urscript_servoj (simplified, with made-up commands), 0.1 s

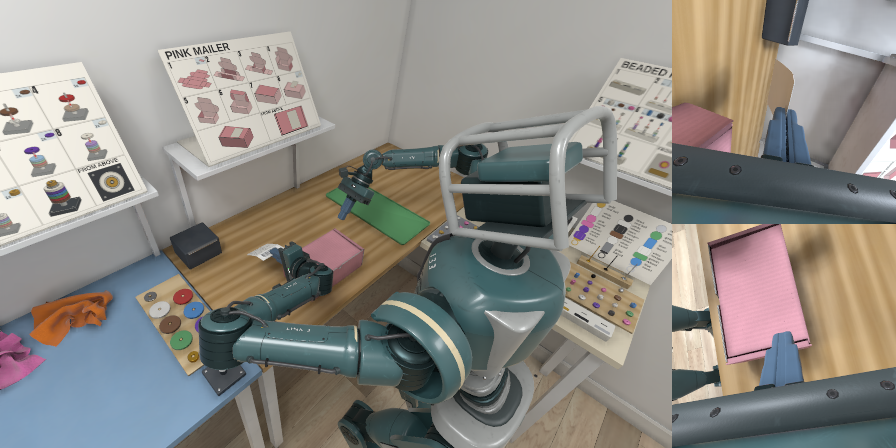R joints 98 43 -104 86 -55 59 -55, 527 -119 956, 2 58 -82, 100 -4 -1, 0. L joints 90 43 -116 124 -3 -76 19, 539 149 952, 96 -4 -29, 29 0 96, 0. Torso joints 362. Base. Camera -52 540 1663, 52 -56 -65, -70 -71 5
right: servoj([1.7038, 0.7418, -1.8083, 1.4950, -0.9517, 1.0379, -0.9676])
right: rq_move(255)
left: servoj([1.5641, 0.7588, -2.0215, 2.1568, -0.0440, -1.3225, 0.3276])
left: rq_move(255)
set_torso([0.362])
set_base([0.000, 0.000, 0.0000])

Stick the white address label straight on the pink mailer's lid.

right: servoj([1.6982, 0.7413, -1.8102, 1.4943, -0.9541, 1.0317, -0.9714])
left: servoj([1.5093, 0.6112, -1.9847, 2.1880, -0.0226, -1.5001, 0.3338])
left: rq_move(254)
set_torso([0.365])
